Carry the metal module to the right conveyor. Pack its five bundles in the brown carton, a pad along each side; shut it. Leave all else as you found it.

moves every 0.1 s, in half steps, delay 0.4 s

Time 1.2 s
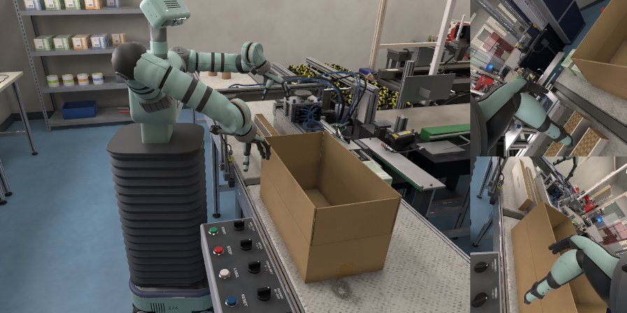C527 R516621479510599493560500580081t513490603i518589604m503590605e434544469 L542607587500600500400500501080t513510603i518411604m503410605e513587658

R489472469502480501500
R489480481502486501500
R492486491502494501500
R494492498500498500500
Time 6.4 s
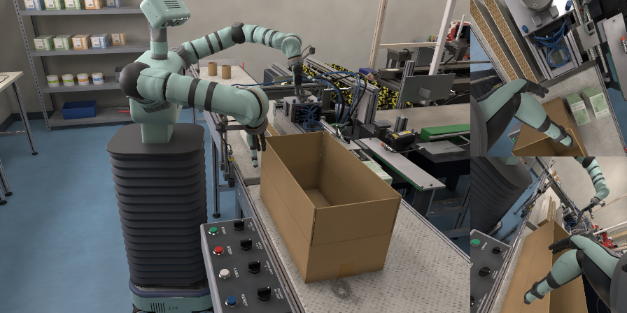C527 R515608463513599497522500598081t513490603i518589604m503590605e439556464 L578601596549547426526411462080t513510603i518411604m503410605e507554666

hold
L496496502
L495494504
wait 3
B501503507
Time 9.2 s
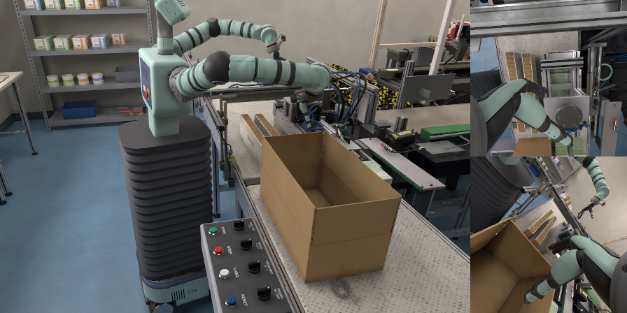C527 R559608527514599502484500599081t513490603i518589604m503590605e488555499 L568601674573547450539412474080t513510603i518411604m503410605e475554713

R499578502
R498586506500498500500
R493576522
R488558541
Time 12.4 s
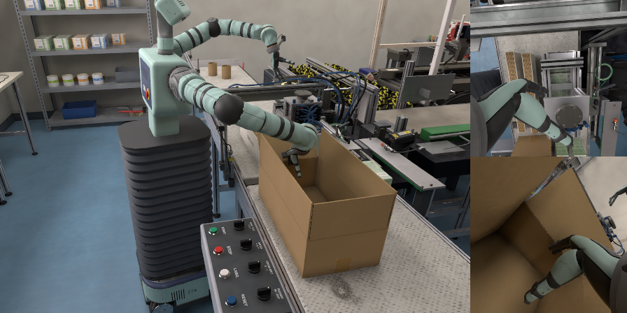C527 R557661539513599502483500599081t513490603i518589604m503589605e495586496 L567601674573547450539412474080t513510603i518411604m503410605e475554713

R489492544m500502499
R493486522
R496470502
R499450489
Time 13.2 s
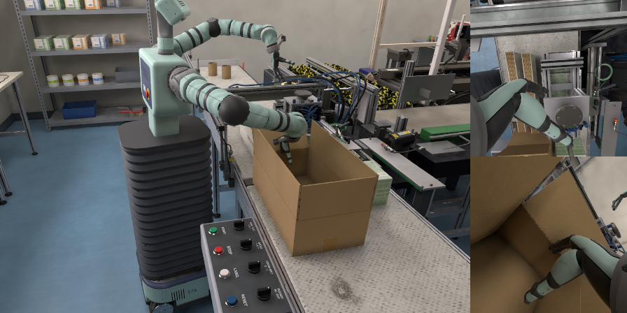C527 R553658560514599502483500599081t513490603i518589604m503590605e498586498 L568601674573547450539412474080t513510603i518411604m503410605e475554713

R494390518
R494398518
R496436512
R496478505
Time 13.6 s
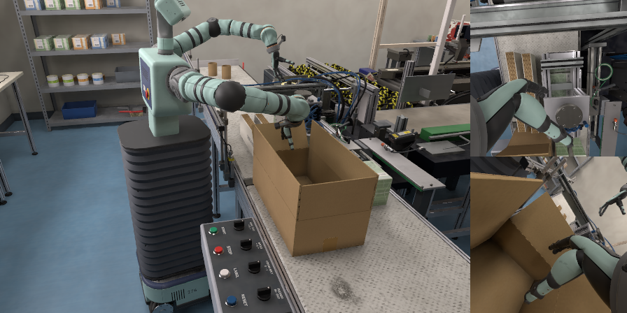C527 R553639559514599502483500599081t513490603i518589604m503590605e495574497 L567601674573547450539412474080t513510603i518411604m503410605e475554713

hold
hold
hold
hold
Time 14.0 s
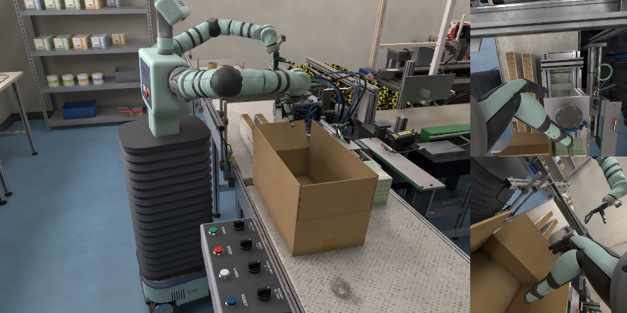C527 R552620562514599502483500599081t513490603i518589604m503590605e493566498 L567601674573547450539412474080t513510603i518411604m503410605e475554713

R499458517499492494500
R503426532501482488500
R505436536501476486500
R507460533501472483500
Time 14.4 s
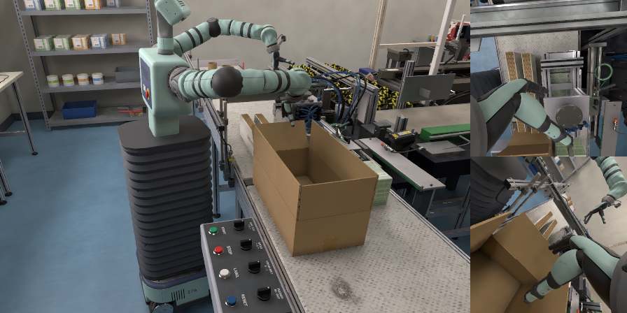C527 R552620562513599502483500599081t513490603i518589604m503590605e493566498 L568601674573547450539412474080t513510603i518411604m503410605e475554713

R510476533500468480500
R510484530500468480500
R511490529500470480500
R509494527502470481500
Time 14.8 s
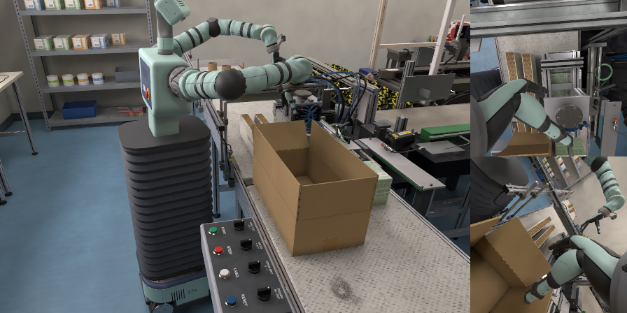C527 R553609567520598505472501596081t513490603i518589604m503590605e497568499 L567601674573547450539412474080t513510603i518411604m503410605e475554713

R509494527502468481500
R509494527500468480500
R511496529500470480500
R512496527502470481500
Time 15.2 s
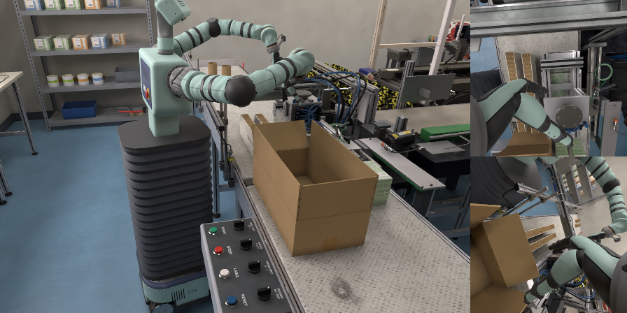C527 R557606574532594511451507587081t513490603i518589604m503590605e504574502 L568601674573547450539412474080t513510603i518411604m503410605e475554713

R511496526502468481500
R511494526500468480500
R509494527500470480500
R511496529500470480500
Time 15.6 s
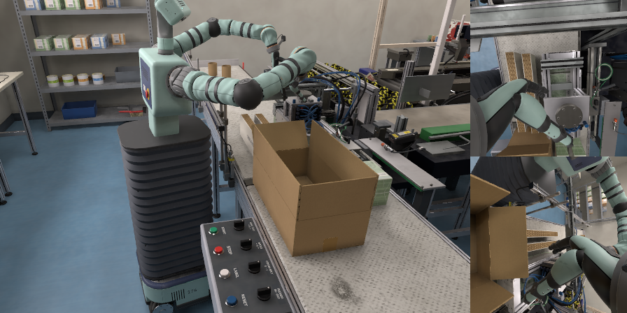C527 R560605580542588521433515572081t513490603i518589604m503590605e510578507 L567601674573547450539412474080t513510603i518411604m503410605e475554713

R512496527501468478500
R512494527502468481500
R512494527502470481500
R511496526500470480500
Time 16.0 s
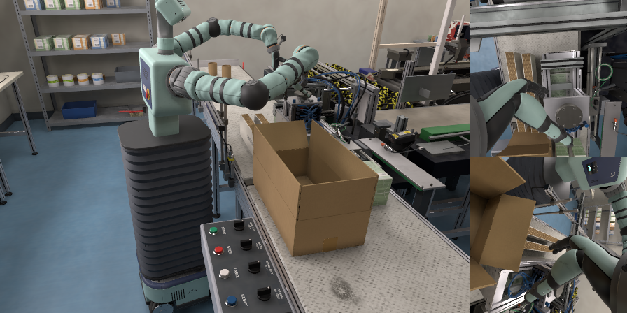C527 R564605586548582532420525554081t513490603i518589604m503590605e515580511 L568601674573547450539412474080t513510603i518411604m503410605e475554713

R511496526500470480500
R512494527500470480500
R515494527500468480500
R512496527500468480500
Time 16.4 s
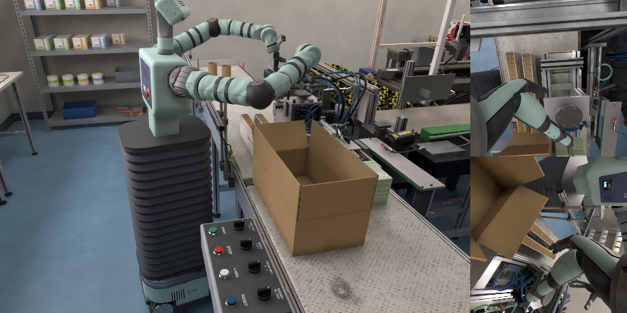C527 R567604593550574545414537534081t513490603i518589604m503590605e519581516 L567601674573547450539412474080t513510603i518411604m503410605e475554713

R512496527500470480500
R512494527502470481500
R513494525502470481500
R512494527500470480500
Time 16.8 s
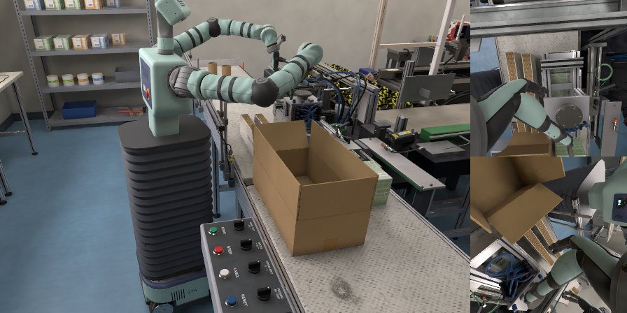C527 R571604599547567557414550513081t513490603i518589604m503590605e523580522 L567601674573547450539412474080t513510603i518411604m503410605e475554713

R512496527500470480500
R514494528501468478500
R515494527500468480500
R515496527502470481500
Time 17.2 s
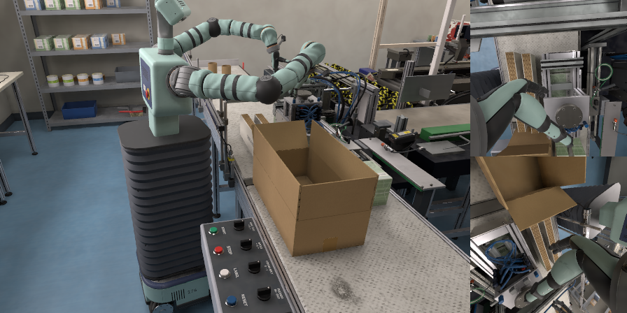C527 R574603605541560569422562494081t513490603i518589604m503590605e526580527 L567601674573547450539412474080t513510603i518411604m503410605e475554713

R514494528502470481500
R514494528500470480500
R514494528501470478500
R515494527500470480500
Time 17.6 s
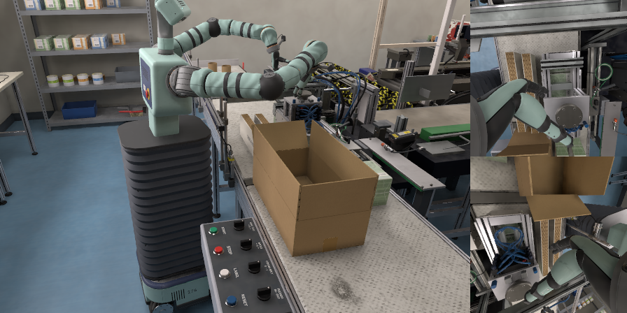C527 R578603611532554578435572476081t513490603i518589604m503590605e529578533 L567601674573547450539412474080t513510603i518411604m503410605e475554713

R515494527500470480500
R514494528500470480500
R514494528500470480500
R514494528502470481500
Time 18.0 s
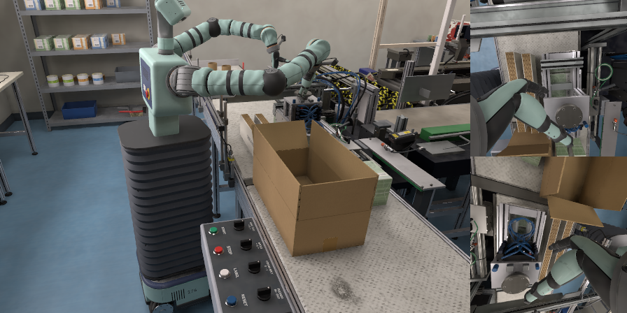C527 R581602617520549585454581464081t513490603i518589604m503590605e532577540 L567601674573547450539412474080t513510603i518411604m503410605e475554713

R514494528502468481500
R514494528500470480500
R513494525500472480500
R510494523502476484500
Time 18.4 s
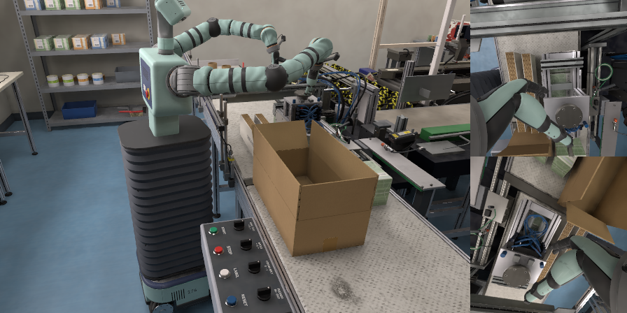C527 R585601623506547588476586455081t513490603i518589604m503590605e534575547 L567601674573547450539412474080t513510603i518411604m503410605e475554713

R505496514502486491500
hold
R496496499
hold
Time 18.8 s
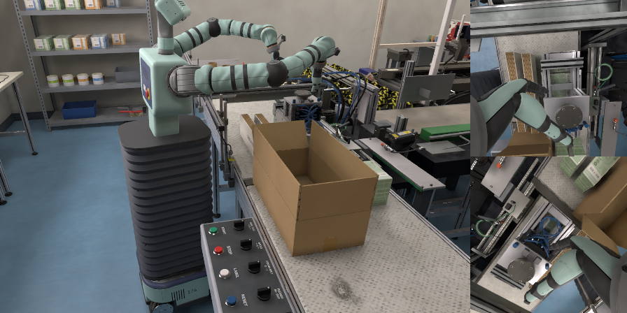C527 R588601629491547588500588453081t513490603i518589604m503590605e535573555 L567601674573547450539412474080t513510603i518411604m503410605e475554713

hold
hold
R493524512t500505501i500495501m500493500 L506524495t500495501i500505501m500506500
R491552521498502499500t500511501i500489501m500488500 L517552488t500489501i500511501m500511500
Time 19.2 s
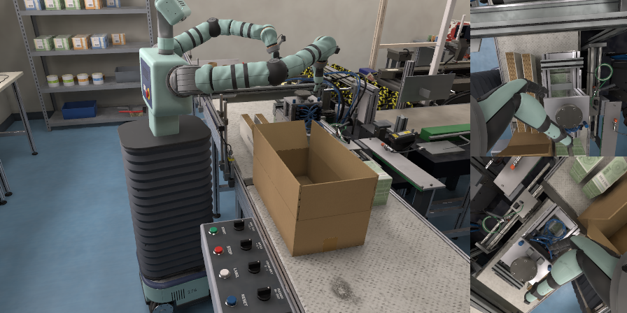C527 R589601631488547588506588454081t513490603i518589604m503590605e535573558 L567601674573547450539412474080t513510603i518411604m503410605e475554713

R492570527t500512501i500488501m500487501 L524568485t500489501i500512501m500512500
R492574530t500513500i500489500m500487500 L525574484t500487500i500512500m500512500
R492564527t500511500i500489500m500488500 L521566483t500488500i500511500m500512500
R491546518t500512500i500489500m500488500 L513548487t500488500i500511500m500512500
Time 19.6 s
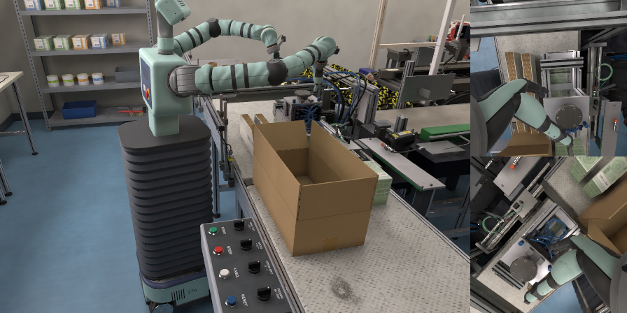C527 R589603632488547588506588454081t513490604i518588605m503588605e535574558 L568603673573547450539412474080t513510604i518412605m503411605e476555712

R493524510t500513500i500489500m500488500 L505524494501500498500t500487500i500511500m500512500
Rt500511500i500489500m500489500 Lt500489500i500511500m500512500
Rt500508500i500494500m500495500 Lt500497500i500503500m500501500
Rt500503500i500495500m500497500 Lt501486497i500511498m500505499
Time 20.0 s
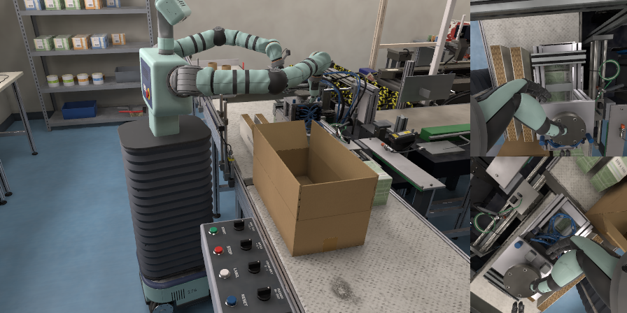C527 R588619638488547587506588453054t513506605i518573606m503572605e536583560 L574619670572547450539412474054t513494605i518428606m503427605e482565708

Rt500499500 Lt500498500i500503500m500503500
Rt500505499i500494499m500497500 Lt500494499i500506499m500504499
R496498502t500502500i500499500m500499500 L498496499t501485496i500511497m500507498
R494496511 L504496495t500502500i500498500m500501500
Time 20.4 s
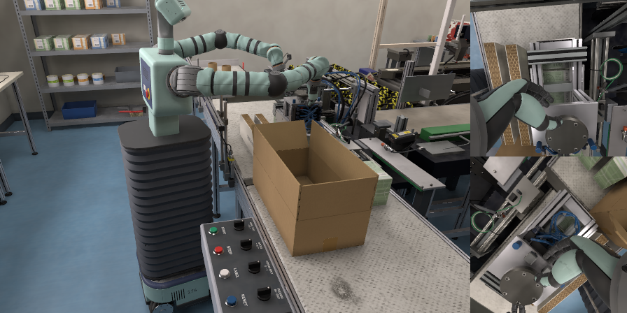C527 R587622639489547587506588453029t513518605i518560606m503559605e536585561 L575622669573547450539412473030t513482605i518440606m504440605e483567706

R494496518i500502500 L510496490m500499501
R493498520 L513498487
R494498521 L514498488
R494496521 L513496487
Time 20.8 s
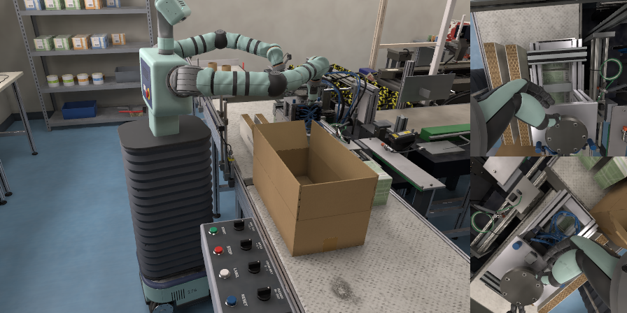C527 R587622639489547587506588453022t513522604i518556605m503557605e536585561 L575622669573547450539412473016t513474603i518447604m504443604e484567706

R494496521 L513496487
R493498522 L514498488
R493498520 L512498491
R496498512m500502501 L505498496
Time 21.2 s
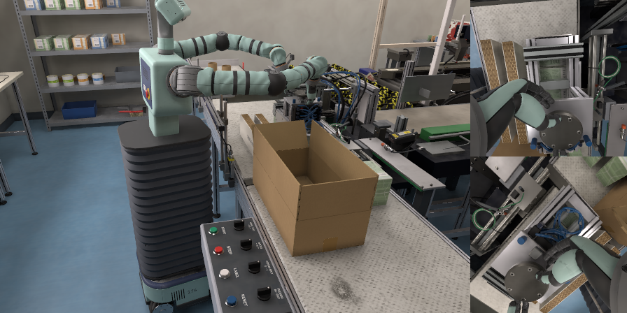C527 R587622644489547587506588453024t513521605i518557605m503557605e536585565 L579622667573547450539412473023t513479604i518443605m504443605e486569702

Rm500503501
hold
L496498499498500499500m500498500
Rm500503500
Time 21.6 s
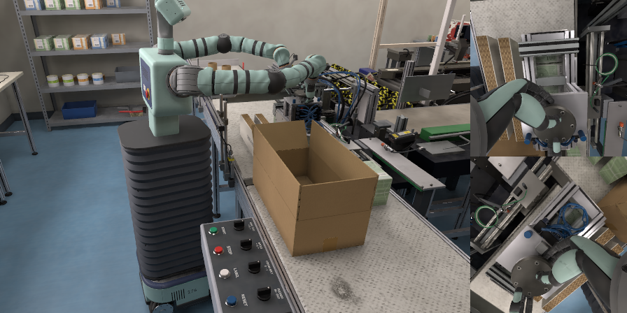C527 R586622648489547587506588453023t513521605i518557605m503556605e536584569 L582622664572547450539412473023t513479604i518442605m504443605e488571696

Rm500504500
Rt500504500i500497500m500498500 Lt500498500i500502500m500502500
Rt500506500i500495500m500497501 Lt500497500i500504500m500504500
hold
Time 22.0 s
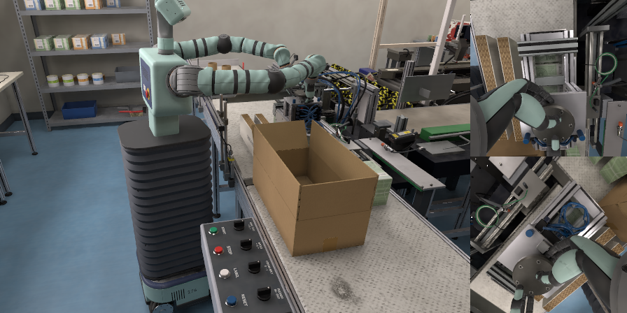C527 R586622648489547587506588453023t513521605i518557605m504556605e536584569 L583622664573547450539412474023t513479604i518442605m504443605e488571696

Rt500505500i500495500m500496500 Lt500497500i500504500m500504500
Rt500501500i500495500m500495500 Lt500497500i500504500m500505500
Ri500500499m500494500 Li500504500
Rt500503499i500498499m500499499 Lt499497501i500499500m499505500
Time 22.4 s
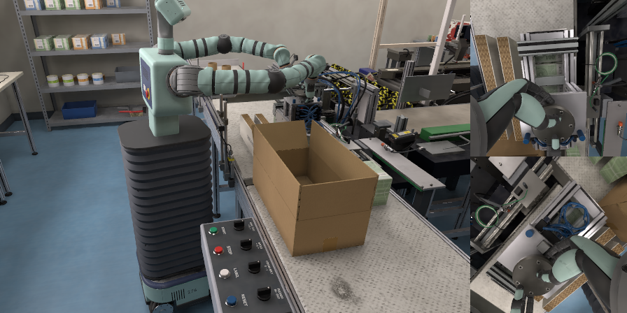C527 R586622648489548587506588453017t513525605i518554605m503555605e536584569 L583622664573547450539412474019t513477604i518445605m504445605e488571696

Rt502518494i499490496m500495497 Lm499506500
Rt503530486i499481492m501491495 Lt500502500m499507499
Rt505536480i499476489m501487494 Lm500508499
Rt505534481 Lm500507498
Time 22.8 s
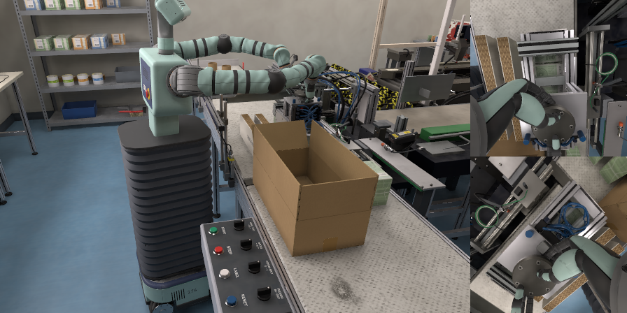C527 R586622648489547587506588453015t513525605i518553605m503552606e536584569 L582622664573547450539412474015t513475604i518448606m504447606e488571696

Rt504533482i499476489 Lt501483495i500509497m500508496
Rm500487494 Lt503470488i499518493m501512493
Ri499475488 Lt505464482i499523490m501516492
Lm501516492
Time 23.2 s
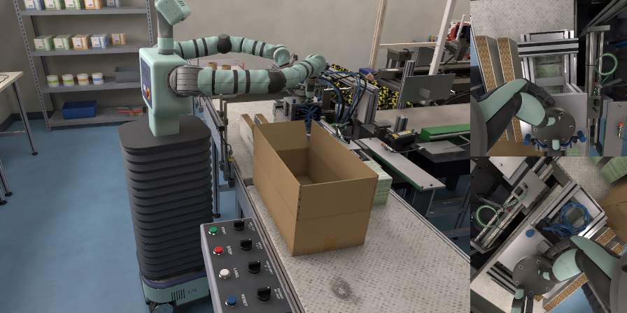C527 R586622648489547587506588453010t513529604i517552605m504553605e536584569 L582622664573547450539412474016t513476604i518446605m503448607e488571696

L498496496t504468483i499522490
hold
Lm498517492
hold
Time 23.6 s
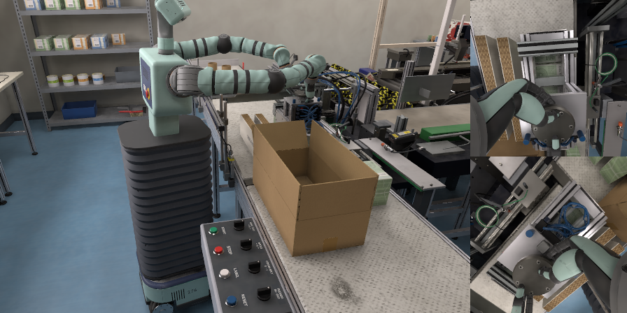C527 R586622648489547587506588453010t513529604i517552605m503552605e536584569 L583622664573547450538412474009t513470603i517448605m505448606e488571696

Lt502477490i497516493m498513494
Lt501493498i499505499m500504499
Lt500501500i500499500m501500500
Li501499500m501499500
Lt500502500i501499500m501498500
Lt500502500i501498500m501498500
Lt500503500i501497500m501497500
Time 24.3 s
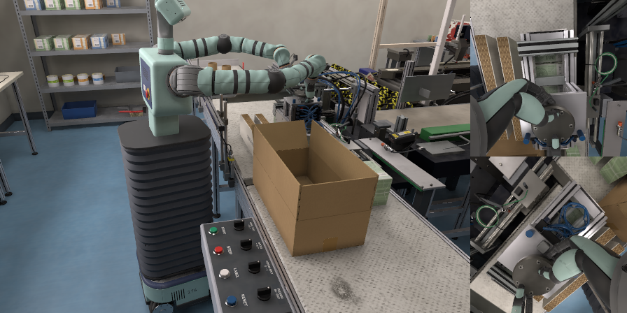C527 R586622648489547587506588453010t513529604i517551605m503552605e536584569 L583622664573546450538411474010t514470604i518447605m506448606e488571696

Lm500497499
Li500499500m500497499
Li500501500
hold
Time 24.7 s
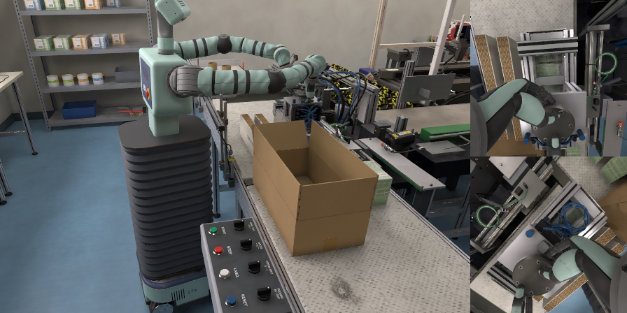C527 R586622648489547587506588453010t513529604i517551605m503552605e536584569 L583622664573547450539412474015t514473604i520445606m507445607e488571696

hold
L494498501500502500500
L491498498500512500500
L491498495501520498500m500498501
L489498494501522498500
L489498494500520500500
